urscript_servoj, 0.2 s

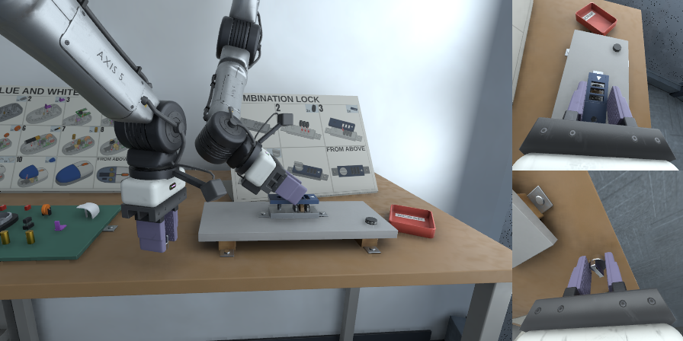R joints 28 28 -120 89 14 -52 -95, 115 -155 48, 0 0 -100, 40 -92 0, 25. L joints -14 -1 -49 66 -70 -77 -60, 217 83 88, 61 55 -57, 66 -75 0, 35. Torso joints 697. Base. Camera 480 -409 275, -56 78 -26, 81 59 3
servoj([0.4812, 0.4884, -2.1014, 1.5528, 0.2390, -0.9143, -1.6569]) # right
rq_move(186) # right
servoj([-0.2448, -0.0161, -0.8554, 1.1462, -1.2166, -1.3460, -1.0407]) # left
rq_move(160) # left
set_torso([0.697])
set_base([0.000, 0.000, 0.0000])

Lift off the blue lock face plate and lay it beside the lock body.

servoj([0.4808, 0.4884, -2.1015, 1.5534, 0.2383, -0.9155, -1.6563]) # right
rq_move(255) # right
servoj([-0.2999, -0.0041, -0.8754, 1.2109, -1.2414, -1.3829, -1.0492]) # left
rq_move(255) # left
set_base([0.000, 0.000, 0.0001])
